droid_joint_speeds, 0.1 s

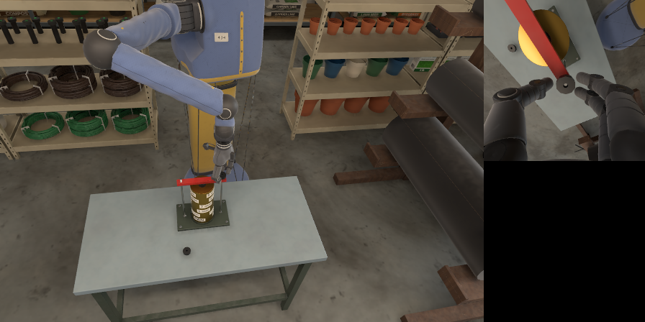R joints 107 41 -120 111 -68 5 24, 707 -237 304, -1 0 -100, -70 71 1, 40, tips 0 -32 176, 15 30 178, -15 31 178. Torso joints 931. Base. Camera 1536 -563 1345, -61 31 -73, 37 92 8

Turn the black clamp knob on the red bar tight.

[0.05, -0.01, -0.08, 0.02, 0.09, 0.00, -1.80, 0.73, 0.000, 0.000, 0.000, 0.000, 0.000, 0.000, 0.000, 0.000, 0.000, 0.000, 0.000, 0.000, 0.00]
